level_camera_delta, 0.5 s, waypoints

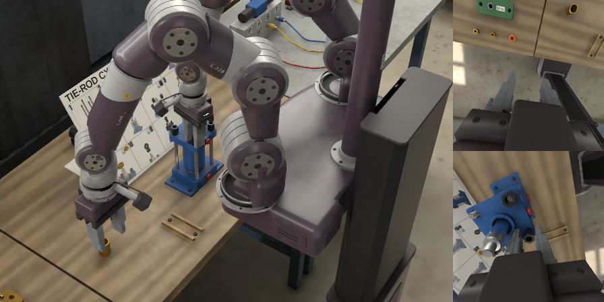R -78 1150 1303, 1 100 0, 67 -1 -74, 25. L -226 1019 876, 0 100 0, 58 0 82, 46. Base. Camera 1321, 0 67 74, 100 0 0

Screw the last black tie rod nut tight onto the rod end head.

R501464501500500500500 L500500500500500500500 B500500500
